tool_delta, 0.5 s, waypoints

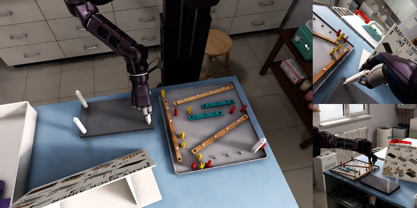R -54 673 403, 0 100 -3, 13 -3 -99, 11, tips 13 26 104, 20 50 105, 6 50 105, -8 35 48, -18 35 43. Base. Camera 809, -2 84 53, 100 3 0

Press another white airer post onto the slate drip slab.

R501498502499498500489t501511497i499494498m500495498r500499501l501499501 B500500500
